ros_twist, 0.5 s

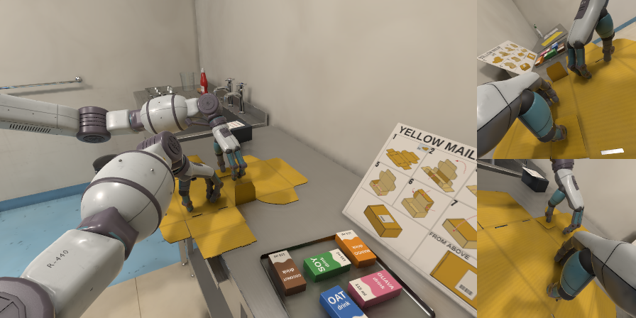R 743 -65 24, 0 1 -100, 94 34 0, 58, tips 21 20 153, 30 99 155, 6 97 154. L 890 50 33, 3 -9 -100, -21 97 -10, 61, tips 22 -18 153, 30 -99 154, 6 -99 154. Base. Camera 579 -737 523, 36 81 -46, 91 -41 -2

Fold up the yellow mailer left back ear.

right_twist: {linear: {x: 0.000, y: -0.001, z: 0.003}, angular: {x: 0.00, y: -0.01, z: 0.00}}
right_gripper: {position: 0.056}
right_thumb: {thumb_x: -0.001, thumb_y: 0.002, thumb_z: 0.001}
right_index: {index_x: 0.000, index_y: -0.009, index_z: -0.002}
right_middle: {middle_x: 0.000, middle_y: 0.000, middle_z: 0.000}
left_twist: {linear: {x: 0.000, y: 0.000, z: 0.000}, angular: {x: 0.00, y: 0.00, z: 0.00}}
left_gripper: {position: 0.061}
left_thumb: {thumb_x: 0.001, thumb_y: 0.003, thumb_z: 0.002}
left_index: {index_x: 0.000, index_y: 0.000, index_z: 0.000}
left_middle: {middle_x: 0.000, middle_y: 0.000, middle_z: 0.000}
cmd_vel: {linear: {x: 0.000, y: 0.000}, angular: {z: 0.000}}
